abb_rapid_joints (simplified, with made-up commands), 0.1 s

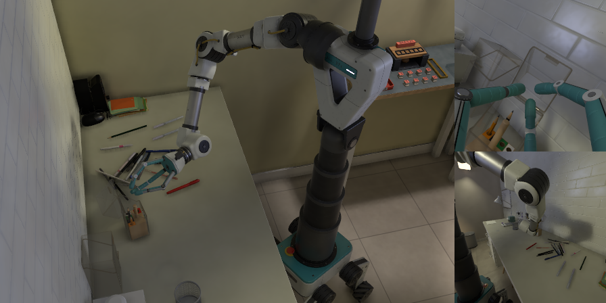R joints 25 61 -77 86 -85 -52 -116, 613 -324 208, 99 10 0, 10 -99 -1, 15, tips 0 -14 200, 12 7 200, -12 7 200. Torso joints 496. Base. Camera 1093 723 1554, -44 -53 -72, -77 64 0
MoveAbsJ [25.0,61.1,-76.6,85.6,-85.3,-51.5,-115.6], v10, fine, tool0;
g_MoveTo 15.0;
Set_thumb [0.0,-14.4,199.5];
Set_index [11.5,6.9,199.9];
Set_middle [-11.9,7.2,199.5];
Set_torso [495.9];
Set_base [0.0,0.0,0.0];

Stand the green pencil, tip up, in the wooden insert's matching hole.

MoveAbsJ [23.6,63.6,-76.5,89.4,-84.5,-52.9,-116.9], v200, fine, tool0;
g_MoveTo 15.1;
Set_thumb [0.0,-13.8,199.7];
Set_index [11.6,6.9,199.7];
Set_middle [-11.7,6.9,199.3];
Set_base [-0.1,0.1,0.0];
